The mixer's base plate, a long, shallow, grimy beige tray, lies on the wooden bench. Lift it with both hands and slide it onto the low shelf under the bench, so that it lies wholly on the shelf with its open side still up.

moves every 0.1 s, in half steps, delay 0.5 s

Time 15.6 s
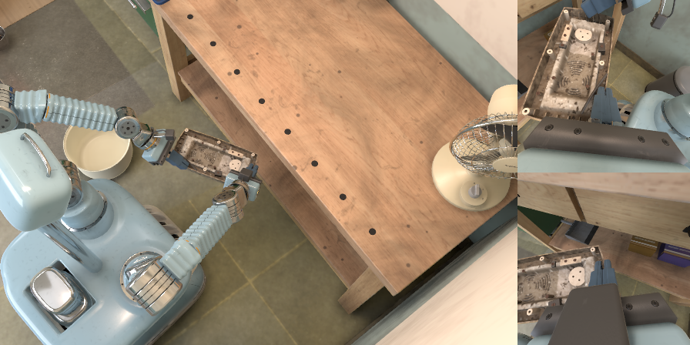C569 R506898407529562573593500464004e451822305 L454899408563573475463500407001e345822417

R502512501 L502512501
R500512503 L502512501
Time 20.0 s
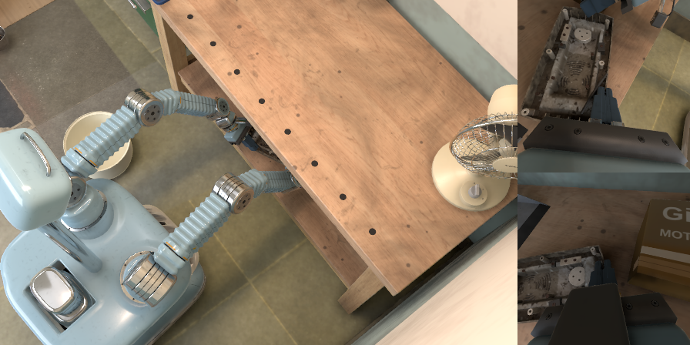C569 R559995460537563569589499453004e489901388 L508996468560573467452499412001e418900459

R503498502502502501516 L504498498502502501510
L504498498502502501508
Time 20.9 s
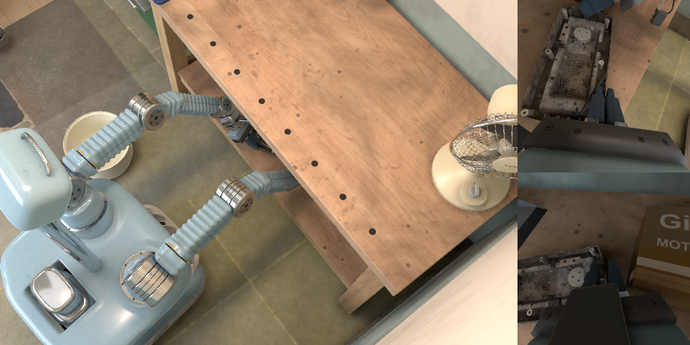C569 R561995462537563569588500453020e491904387 L510997469559573467452500412007e420904457

R489450491 L494448495
R481436482 L479436494
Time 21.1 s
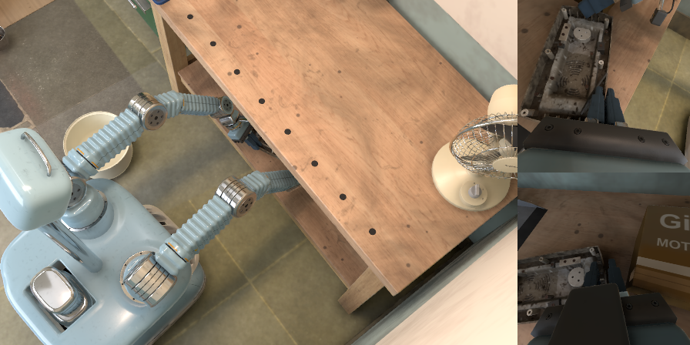C569 R561995462537563569588500453020e491904387 L510997469559574467452500412008e420903457

R466430463 L456428491
R448434446 L434432486500500500540
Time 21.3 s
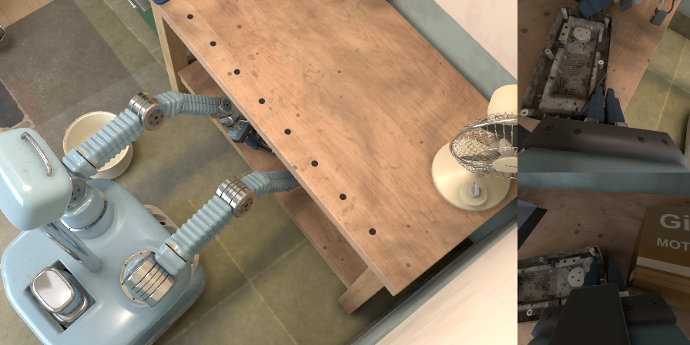C569 R561995462537563569588500453020e491904387 L510996469559574467452500412008e420903457

R437448434e467410499 L421444480500500500540
R434466435500500500540e467430499 L418462478500500500540
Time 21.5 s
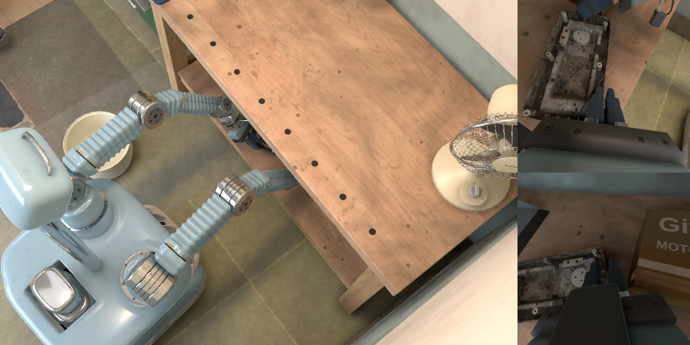C569 R560990462537562569588500453020e490898387 L510992468559574467452500412008e420898458

R443482444500500500540e473454502 L428478478500500500540
R453486460500500500540e478468503 L443486482500500500529
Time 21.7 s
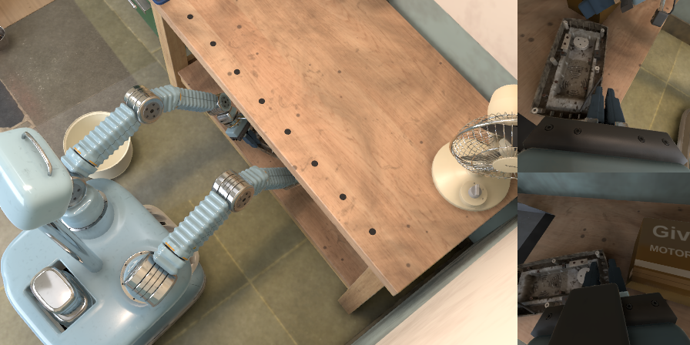C569 R558985460537562569588500453020e489894388 L507987468559574467452500412008e418894459

R472494478500500500527 L468492489
R489496491
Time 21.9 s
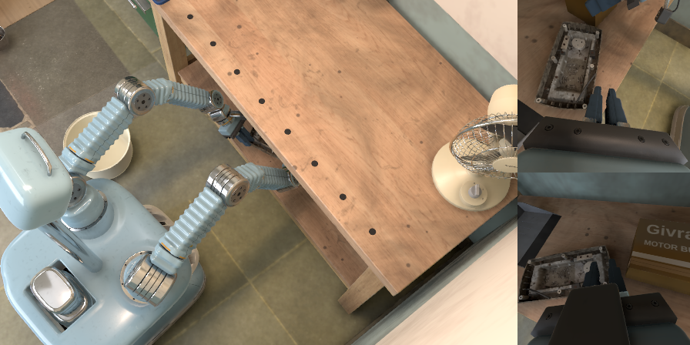C569 R551978452537562569588500453020e484879388 L498980466559574468452500412026e410881462

L498498499
hold
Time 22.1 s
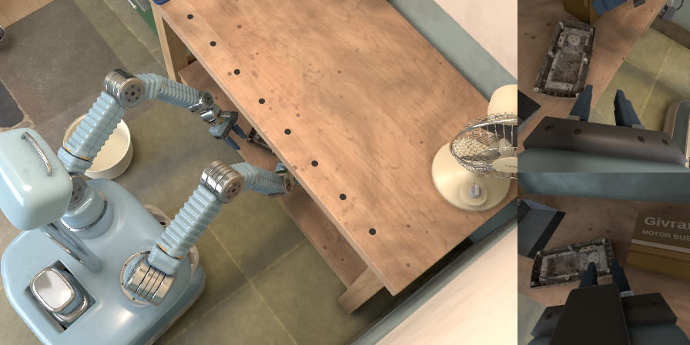C569 R546976448537562569588500453036e482876388 L492978464560574468452501412048e407878463

hold
hold
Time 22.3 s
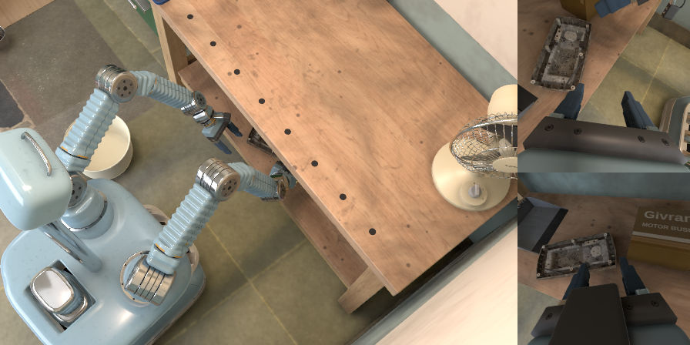C569 R542975444537562569588500453064e479872388 L487977463560574468452501412070e401874465

hold
hold
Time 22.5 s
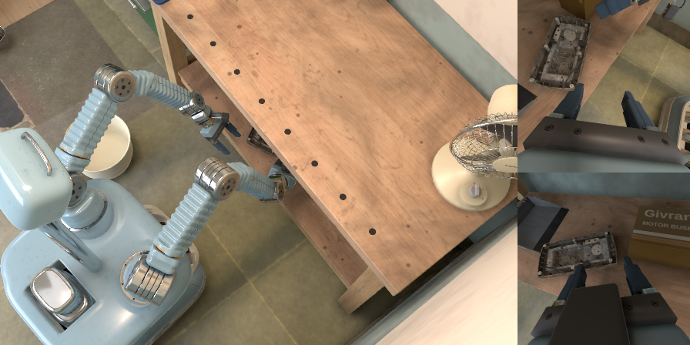C569 R541976444537562569588500453070e479871388 L487977462560574468452501412070e400873466

hold
R499498502 L500494500
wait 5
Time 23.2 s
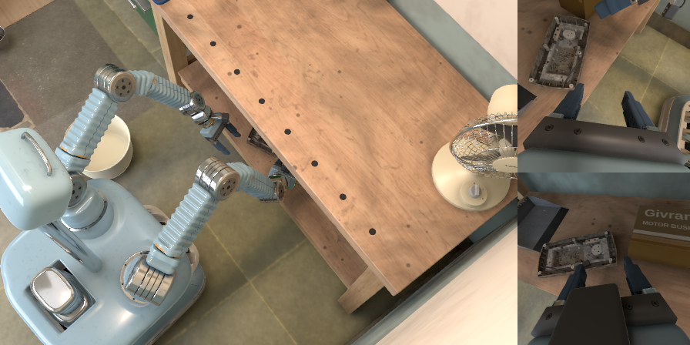C569 R541976444537562569588500453070e479871388 L487977462560574468452500412070e400874466

hold
hold
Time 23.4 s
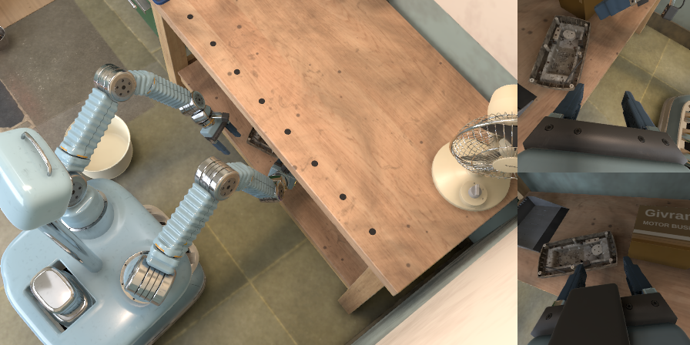C569 R541976444537562569588500453070e479872389 L487977462560574468452500412070e400873465

hold
hold
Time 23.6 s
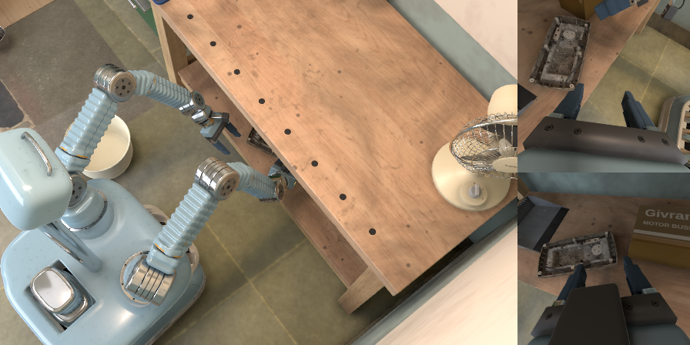C569 R541976444537562569588500453070e479872389 L487977462560574468452500412070e400873465

hold
hold
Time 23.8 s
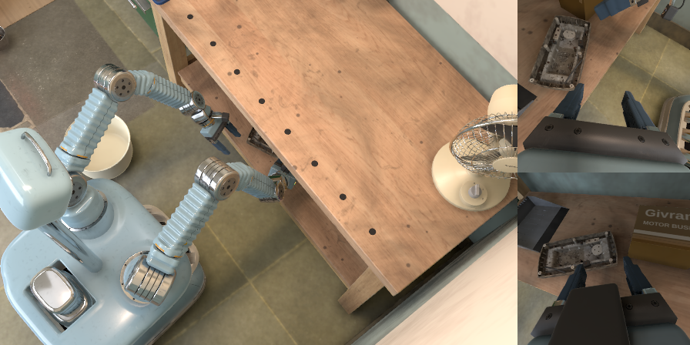C569 R541976444537562569588500453070e479872389 L487977462560574468452500412070e400873465

hold
hold
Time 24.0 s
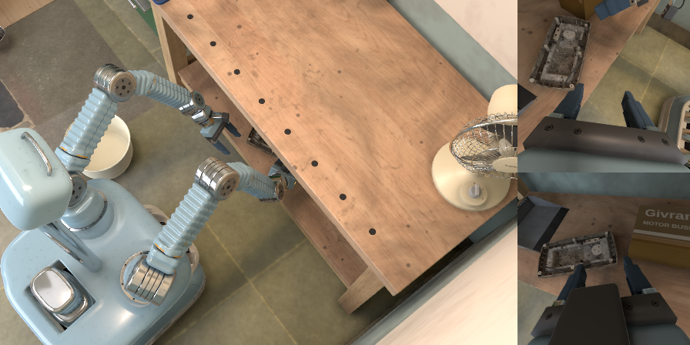C569 R541976444537562569588500453070e479872389 L487977462560574468452500412070e400873465

hold
hold
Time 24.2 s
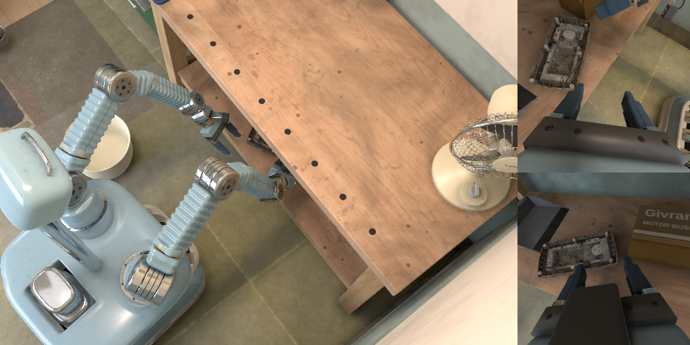C569 R541976444537562569588500453070e479872389 L487977462560574468452500412070e400873465

done
